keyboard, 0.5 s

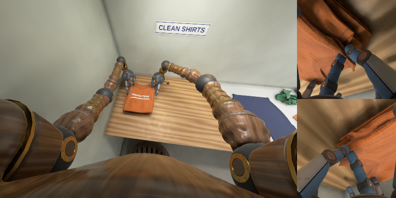R 64 880 662, -32 94 -11, -94 -33 -11, 0, tips 0 -5 181, 116 0 177, 0 13 182, -116 0 177. L -184 879 686, 22 95 -20, -94 27 21, 1, tips 0 9 183, 115 0 177, 0 -12 183, -115 0 177. Base. Head 5 60. Camera 1770, 0 87 49, 100 0 0

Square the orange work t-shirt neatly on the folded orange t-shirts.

R> f5 w1 L> f5 k1 l1 x1
